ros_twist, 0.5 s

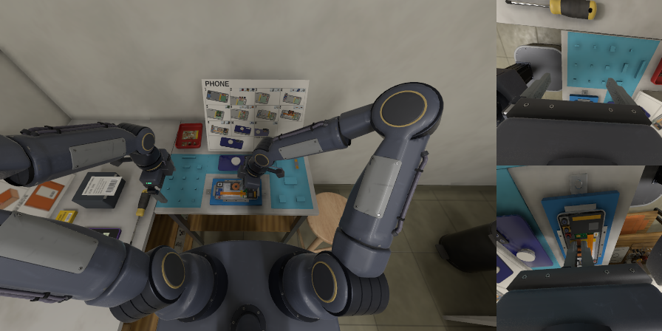R 381 22 804, 0 34 -94, -100 1 0, 7. L 346 271 886, 0 0 -100, 100 -1 0, 110. Base. Head 0 56. Camera 43 1 1444, 56 0 -83, 0 -100 0

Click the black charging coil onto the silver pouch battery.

right_twist: {linear: {x: 0.002, y: 0.001, z: -0.015}, angular: {x: 0.00, y: 0.00, z: 0.00}}
right_gripper: {position: 0.008}
left_twist: {linear: {x: 0.001, y: 0.000, z: 0.000}, angular: {x: 0.00, y: 0.00, z: 0.00}}
left_gripper: {position: 0.110}
cmd_vel: {linear: {x: 0.000, y: 0.000}, angular: {z: 0.000}}
head: {pan: 0.00, tilt: 0.00}
